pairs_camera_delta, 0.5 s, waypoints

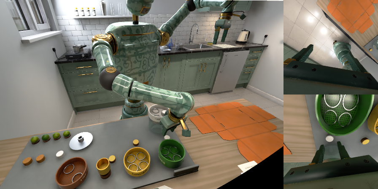R 127 177 618, -11 71 70, -87 27 -41, 41. L 499 -345 824, 2 86 51, -76 34 -55, 110. Base. Camera 1366, -2 -86 -51

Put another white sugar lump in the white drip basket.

R: position x=+2 y=+36 z=+22 rotation rx=-0.1 ry=+0.0 rz=-0.1 grip=-6 | L: position x=+0 y=+0 z=+0 rotation rx=+0.0 ry=-0.1 rz=+0.2 | base forward=+0 left=+0 turn_left=+0.0
